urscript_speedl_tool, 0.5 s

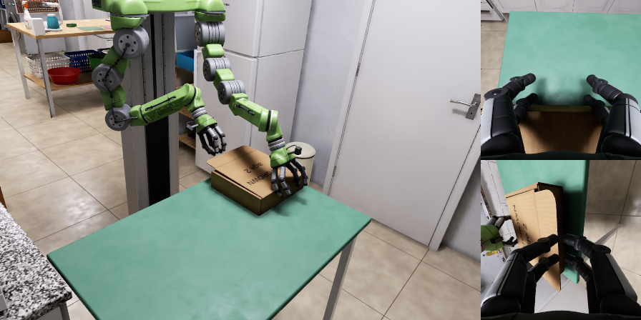R -41 655 1269, 51 71 -48, -52 70 49, 5, tips 18 -11 147, 18 11 147, -18 10 147, -18 -10 146. L 237 676 1057, 42 82 -39, -68 0 -73, 79, tips 19 48 147, 18 -48 147, -18 -48 147, -18 48 146. Base. Camera 747, 4 48 88, 100 -7 0

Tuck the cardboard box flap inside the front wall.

speedl(in_tool([0.000, 0.000, 0.000, 0.00, 0.00, 0.00]), a=5) # right
rq_move(243) # right
set_thumb([0.000, 0.000, 0.000]) # right
set_index([0.000, 0.000, 0.000]) # right
set_middle([0.000, 0.000, 0.000]) # right
set_ring([0.000, 0.000, 0.000]) # right
speedl(in_tool([-0.014, 0.000, -0.011, 0.00, 0.00, 0.00]), a=5) # left
rq_move(94) # left
set_thumb([0.000, 0.000, 0.000]) # left
set_index([0.000, 0.000, 0.000]) # left
set_middle([0.000, -0.003, 0.000]) # left
set_ring([0.000, 0.000, 0.002]) # left
set_base([0.000, 0.000, 0.000])
